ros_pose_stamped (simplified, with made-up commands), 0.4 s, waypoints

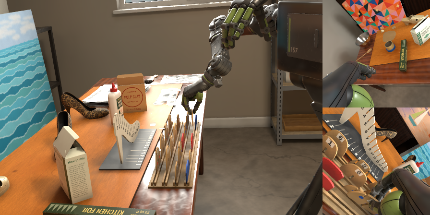R 328 -375 126, -1 -22 -97, 90 -42 9, 0, tips 15 40 125, 24 54 126, 6 55 125, -10 40 60, -21 40 54. L 444 183 484, 0 0 -100, -100 0 0, 96, tips 15 12 123, 21 -106 124, 4 -106 125, -13 -107 122, -28 -104 102. Base. Camera 967 943 625, -34 -89 -31, -92 38 -8
right_pose: {position: {x: 0.3275, y: -0.3747, z: 0.1260}, orientation: {x: 0.841, y: 0.529, z: -0.064, w: 0.093}}
right_gripper: {position: 0.0000}
right_thumb: {thumb_x: 0.0149, thumb_y: 0.0403, thumb_z: 0.1245}
right_index: {index_x: 0.0242, index_y: 0.0543, index_z: 0.1258}
right_middle: {middle_x: 0.0058, middle_y: 0.0550, middle_z: 0.1252}
right_ring: {ring_x: -0.0097, ring_y: 0.0397, ring_z: 0.0598}
right_little: {little_x: -0.0212, little_y: 0.0396, little_z: 0.0541}
left_pose: {position: {x: 0.4436, y: 0.1835, z: 0.4837}, orientation: {x: 0.707, y: -0.707, z: -0.001, w: 0.001}}
left_gripper: {position: 0.0960}
left_thumb: {thumb_x: 0.0151, thumb_y: 0.0120, thumb_z: 0.1231}
left_index: {index_x: 0.0211, index_y: -0.1056, index_z: 0.1242}
left_middle: {middle_x: 0.0040, middle_y: -0.1062, middle_z: 0.1253}
left_ring: {ring_x: -0.0125, ring_y: -0.1069, ring_z: 0.1215}
left_little: {little_x: -0.0281, little_y: -0.1044, little_z: 0.1022}
base: {forward: 0.0000, left: 0.0000, turn_left: 0.000}

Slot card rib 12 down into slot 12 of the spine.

right_pose: {position: {x: 0.3789, y: -0.4025, z: 0.1603}, orientation: {x: 0.715, y: 0.690, z: -0.045, w: 0.103}}
right_thumb: {thumb_x: 0.0161, thumb_y: 0.0527, thumb_z: 0.1201}
right_index: {index_x: 0.0220, index_y: 0.0483, index_z: 0.1229}
right_middle: {middle_x: 0.0061, middle_y: 0.0498, middle_z: 0.1226}
right_ring: {ring_x: -0.0097, ring_y: 0.0407, ring_z: 0.0568}
right_little: {little_x: -0.0212, little_y: 0.0406, little_z: 0.0521}
left_pose: {position: {x: 0.4434, y: 0.1835, z: 0.4838}, orientation: {x: 0.707, y: -0.707, z: -0.001, w: 0.001}}
base: {forward: -0.0001, left: -0.0001, turn_left: 0.000}
